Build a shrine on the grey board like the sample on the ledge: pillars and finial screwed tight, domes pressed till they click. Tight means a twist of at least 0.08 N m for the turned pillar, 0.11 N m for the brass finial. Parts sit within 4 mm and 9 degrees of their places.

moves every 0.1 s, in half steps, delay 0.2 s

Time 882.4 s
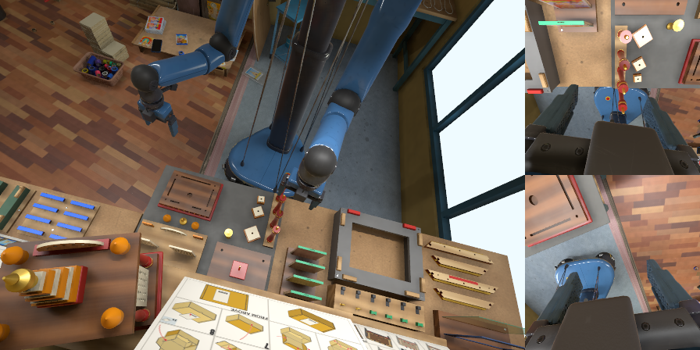C562 R438707401500600500408500540094e489662461 L553687330500600500408500540094e587652399

hold
R506500498500498500500 L506500501498500501500
R514498496500494500500 L517500501495500503460
R531498489500488500500 L535500498491500504460
R548498482500484500500 L555500497484500506460
R567498474500476500500 L577500497478500510500
R584498471500470500460 L594500497473500513500
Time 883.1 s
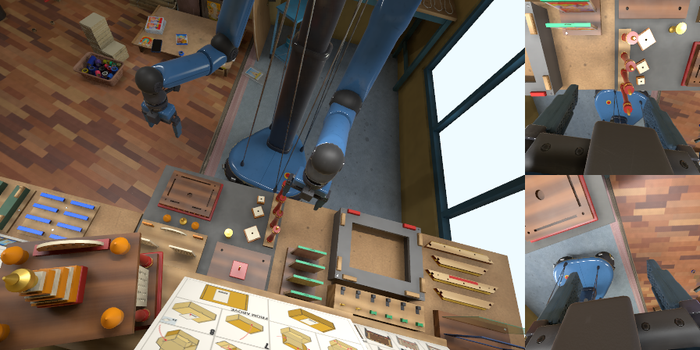C562 R442707399500600500406500534094e490662461 L558687330498600495408500540094e590655401

R591496468500466500460 L602498497472500512460
R594496464500464500460 L597496498473500511473
R594498464499464498473 L583496498477500508500
R594500464499464498500 L565498497480500506500
R594500464500466500500 L547498498486500504500
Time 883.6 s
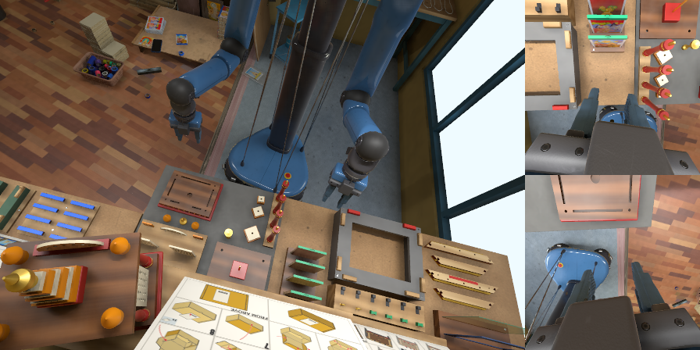C562 R466706390499600500400499504054e498664461 L584687329486595470409499541039e605665416

R593498462500466500500 L528498498491498504500
R593498462499464498500 L516500499
R594498464499464498500
R595500466502464499500
R594500464500466500500
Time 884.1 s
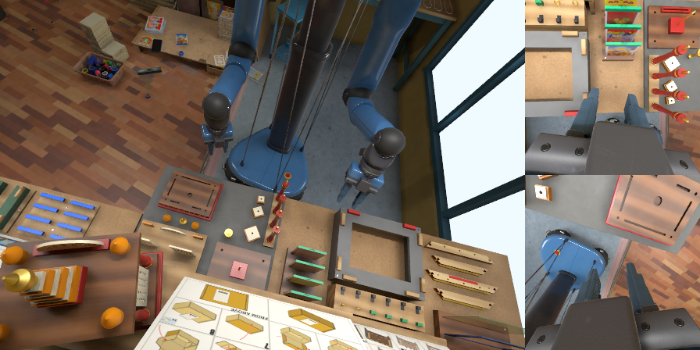C562 R492706380499600500404499471039e506664457 L593686329483591461408500540039e610667423

R594500464499466498500
R594500464499464498500
R594502464499464498500
R594502464499466498500
R594504464500466500500
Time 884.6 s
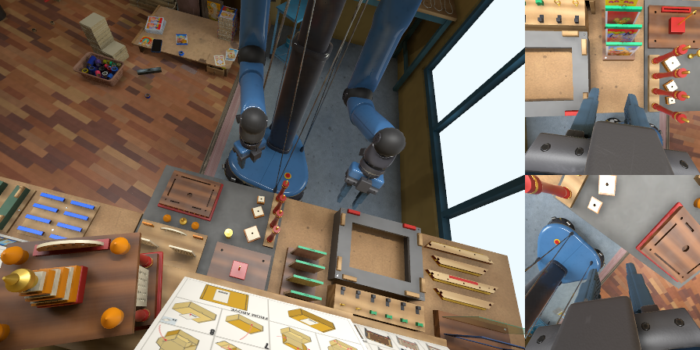C562 R518706369500600500420500440039e514661449 L593686329483591461408500540039e610667423

R594508464500464500500
R586510467499468498500
R575512472499472498500
R559514477500476500500
R544516483500482500500
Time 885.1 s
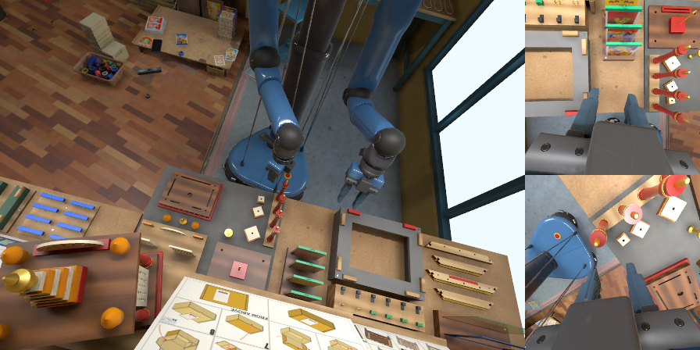C562 R543708360500600500443500418039e525653439 L593686328483591461408500540039e610667423

R529514490499490498500
R514512496499496498500
R506508498499498498500
hold
hold
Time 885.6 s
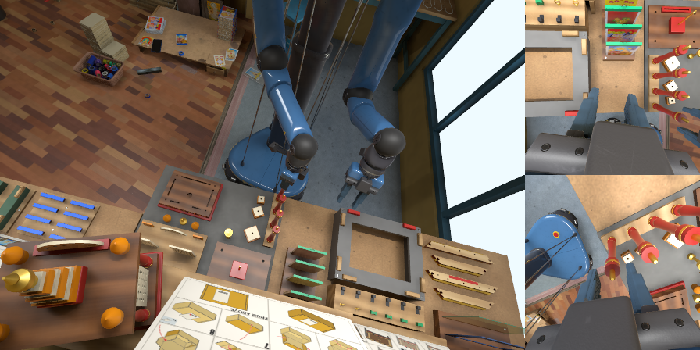C562 R552712356500600500453500412039e530648433 L593686329483591461408500540039e610667423

R498502501
R498508501
R500516500
R499526498
R500534500
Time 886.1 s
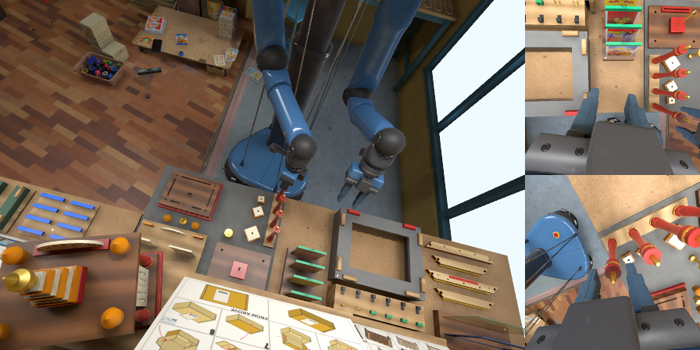C562 R552713356500600500453500412039e530648433 L593686329483591461408500540039e610667423

R500530500
R500518500
R500506500
hold
R500500500500500500461
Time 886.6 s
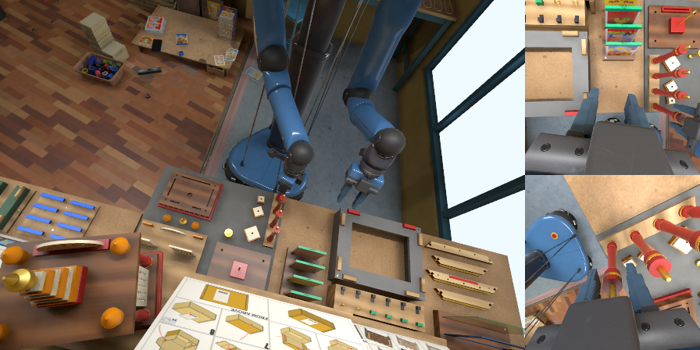C562 R552721356500600500453500412039e530646431 L593686328483591461408500540039e610667423

hold
hold
hold
hold
hold
R501498502
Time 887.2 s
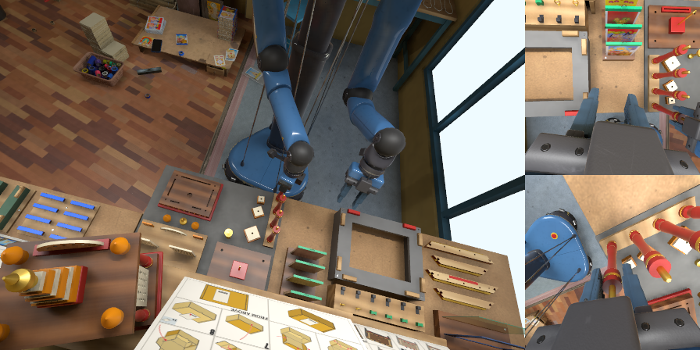C562 R552721356500600500453500412029e530646431 L593686329483591461408500540039e610667423

R501488502
R498476501
R494474502500498500500
R488478503500496500500
R470482506500490500500
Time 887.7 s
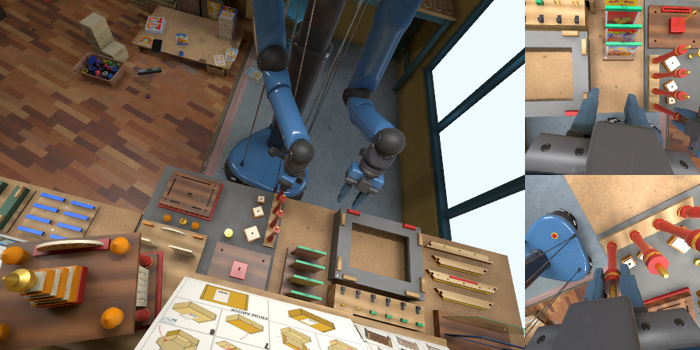C562 R552718356500600500453500412023e530647432 L593686328483591461408500540039e610667423

R450484507500482500500
R425484509500474500500
R408484513501468502500
R397486516501466502500
R393488516500464500500
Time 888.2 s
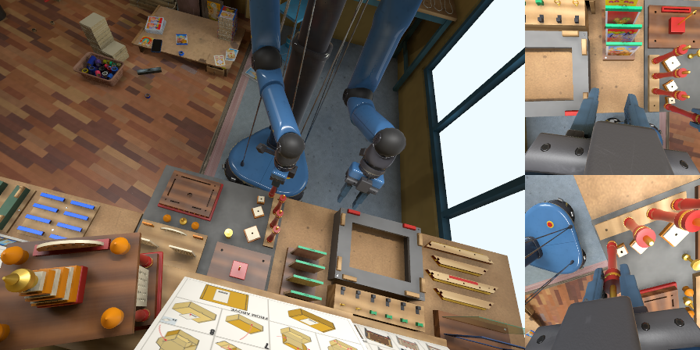C562 R541713358500600500466500406023e525651436 L593686329483591461408500540039e610667423

R393492516500464500500
R395496515501464502500
R395498515501464502500
R397500516500464500500
R410502512498468501500
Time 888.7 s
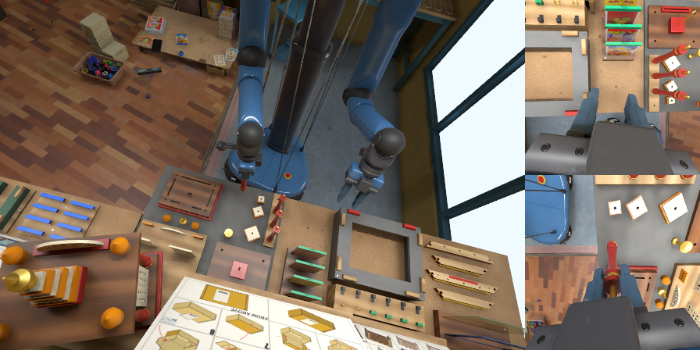C562 R512711362500600500499500400023e513656442 L593686329483591461408500540039e610667423

R425502509498474501500
R443504509501480502500
R461506507501486502500
R481510503
R496512501
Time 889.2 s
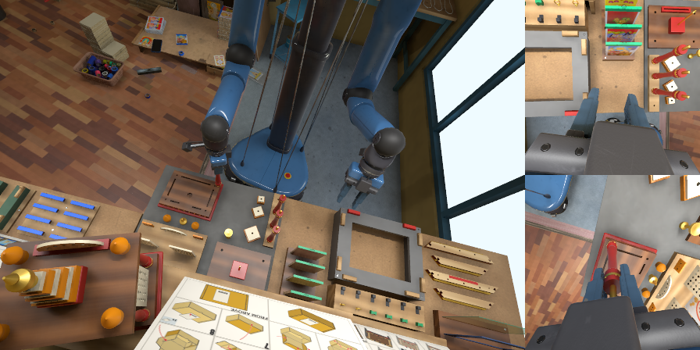C562 R489712365500600500527500404023e504657444 L593686329483591461408500540039e610667423

R500508500
hold
hold
hold
R500502500
R502504499
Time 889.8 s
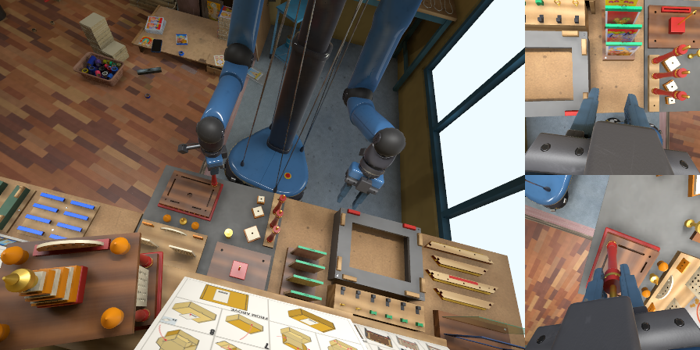C562 R486714366500600500529500404023e503657444 L593686329483591461408500540039e610667423

R502504499
R500506500
R500506500
R500506500
R498506501
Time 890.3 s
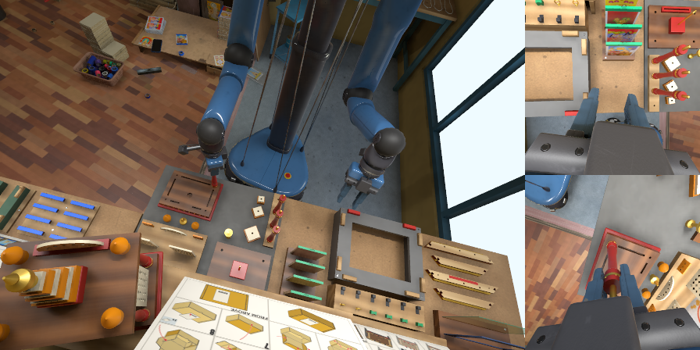C562 R486715366500600500529500404023e503657444 L593686329483591461408500540039e610667423

R499506503497500499500
hold
R500504500
hold
hold
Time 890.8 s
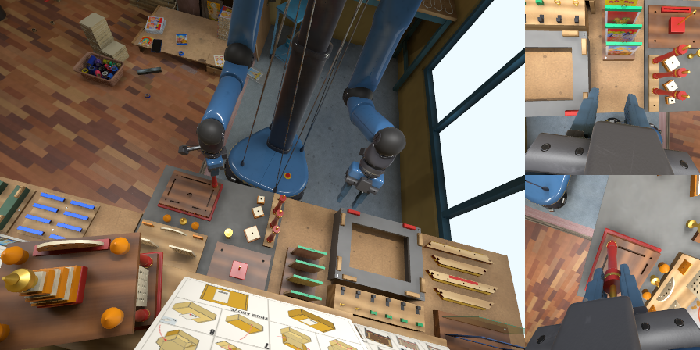C562 R486716366500600500529500404023e503657444 L593686329483591461408500540039e610667423

R500504500499542498500
R500504500499584498500
R500504500499600498500
R500504500499602498500
R500504500499602498500
R500504500499600498500
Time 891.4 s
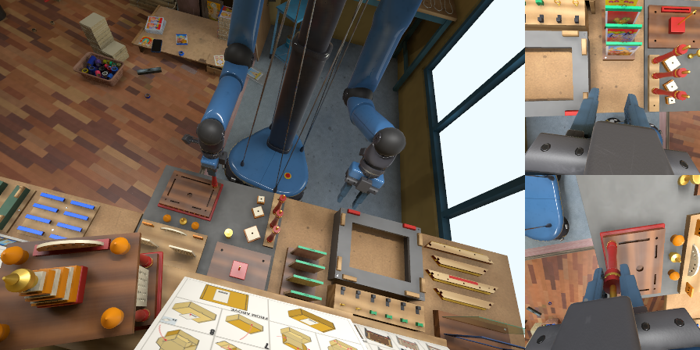C562 R486716366500600500470500405023e503657444 L593686329483591461408500540039e610667423

R500504500499600498500
R500504500499602498500
R500504500499602498500
R500504500499602498500
R500504500499602498500
